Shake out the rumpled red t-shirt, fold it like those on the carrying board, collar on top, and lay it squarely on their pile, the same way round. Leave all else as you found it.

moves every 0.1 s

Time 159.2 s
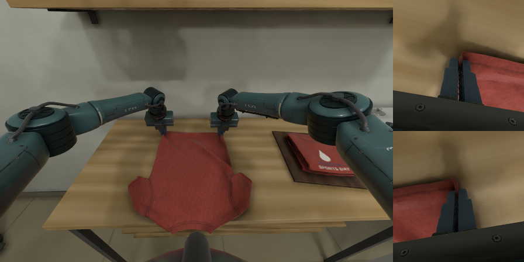C538 R528611390500596528600499503003e566537313 L462610391499596528600500503004e424544311 E500538

R498502513504500500500 L498502510504500501500
R499502510504500500500 L499502508504500501500
R499503508504500500500 L499502507504500500500
R500505506 L499505505
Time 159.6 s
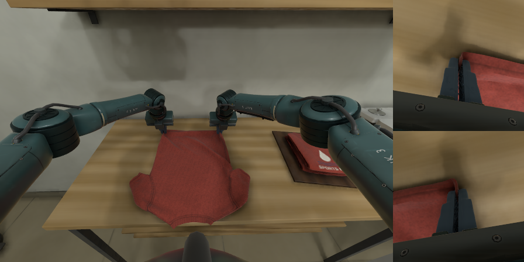C538 R528611395500594533600499503003e564539314 L462611394499594533600500503004e425545311 E500538

R500507504 L499507504
R500508503 L500508503
R499507502 L500507502
R499505501 L500505501
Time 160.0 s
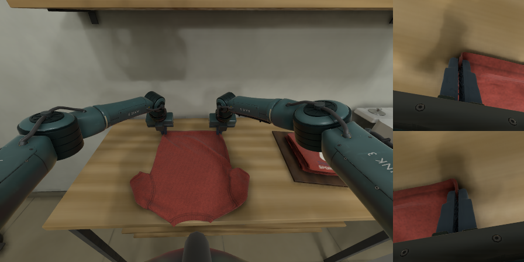C538 R528614396500594534600499503003e561542314 L462613395499594534600500503004e427547312 E500538

R500504500
hold
hold
R499499500500499502500 L501495500500501499500
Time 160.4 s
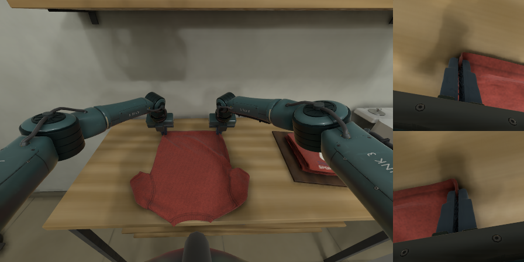C538 R528614397500594534600499503003e561542314 L462614396499594534600500503004e427547312 E500538

R497494501500499503500 L502489501500501497500
R495488502500499504500 L504485501500501497500
R493484501500498504500 L506484500500501497500
R492486500500498504500 L508487500500502496500
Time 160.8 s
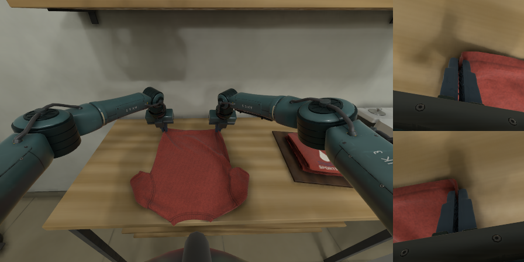C538 R526609397494594534600505505003e563540314 L463609396503594534600496501004e426545311 E500538

R490490500499498505500 L510490501500502494500
R488493500499498506500 L512493501500502494500
R487495500500498506500 L513495501500502494500
R486498499500498506500 L515498500501502494500
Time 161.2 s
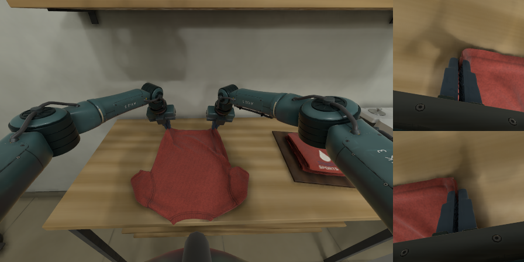C538 R521606397486593533599513507003e563540314 L468605396512593534599488498004e426544311 E500538

R485501500500497507500 L516501500501502493500
R484503500500497508500 L516503501500503492500
R484504499500497508500 L516504501500503492500
R485504499500498507500 L514505500500503493500
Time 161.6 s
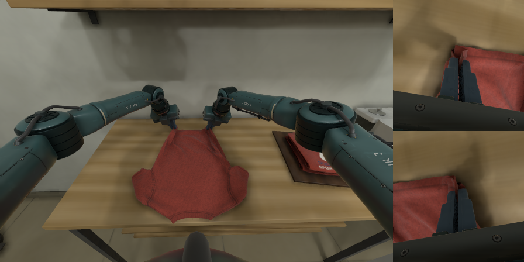C538 R514607396474591532597523511003e563542314 L475606396523591534597477495004e426547311 E500538

R487506500500498506500 L513506500500502494500
R489508500500498506500 L511508501500502495500
R490509500500498506500 L510510501501502495500
R493510500500498504500 L507509500501502495500
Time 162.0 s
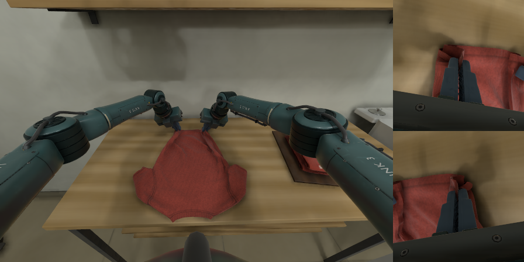C538 R509610396466589531594532514003e561546313 L480609396532589533595469491004e428550311 E500538

R496509500500499503500 L504509499
R498506499 L502505500
L502502500
hold
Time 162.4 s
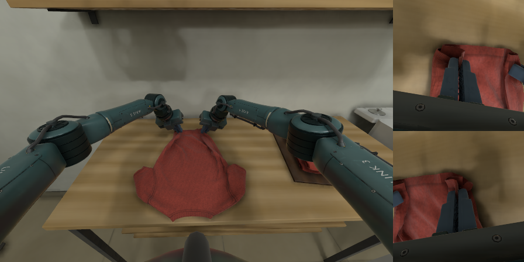C538 R508612396463588531593534515003e560548313 L481611396534588533594467491004e429552311 E500538

hold
hold
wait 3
R504495501500501497500 L495496500500499503500
R509490501500502493500 L489492500499498506500
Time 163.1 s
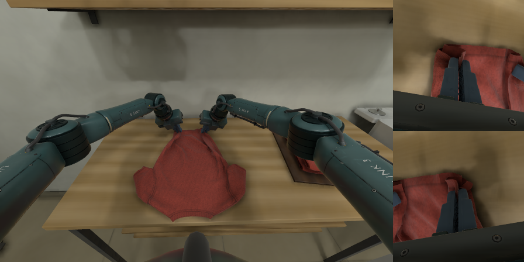C538 R509612396465588531593533514003e561548313 L480611396533588533594468491004e428551311 E500538

R514487502500502492500 L485489499499497507500
R518489502500503492500 L482490499500497507500
R519493503500503491500 L481494500500497508500
R519498503500503490500 L479499501499497510500
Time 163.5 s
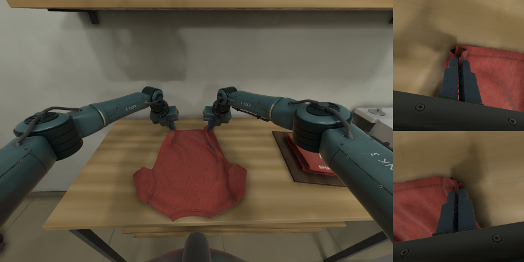C538 R517607397479592532598519510003e562542314 L472607396520592534598481496004e426547311 E500538

R518501503501503490500 L481501502499497510500
R519502504501504490500 L482502503500496510500
R517503504500503492500 L484503503500497508500
R514505504500502494500 L486506503500498507500
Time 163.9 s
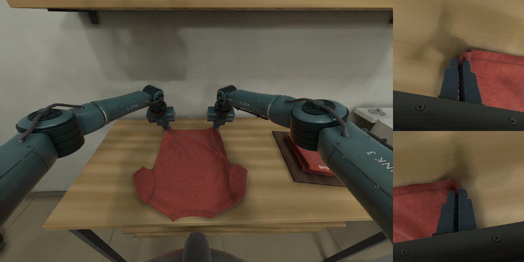C538 R524608399492594534600506506003e560541314 L464608397506594534600494500004e427545312 E500538

R511509503500502494500 L489508503500498506500
R508510503500502494500 L492510502500498505500
R504510501 L495510501
R501509500 L498509501500499501500
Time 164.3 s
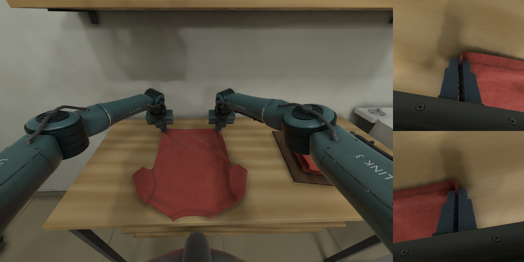C538 R527612400499594534600500504003e556544314 L461612398500594534600499503004e430547312 E500538

R501506500 L500505500
hold
R500500500
L500500500
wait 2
R501500500 L502500500 B500501500
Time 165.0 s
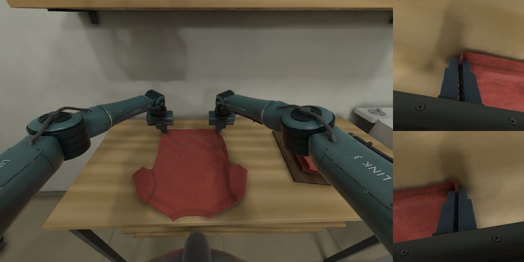C538 R527613400499594534600500504003e556545314 L462613398499594534600500503004e430547312 E500538

R503500499 L504500499 B501502500
R506500498 L506500498 B501504501
R508500498500501500500 L507501498 B502506501
R509500497 L509500497500501500500 B503508501
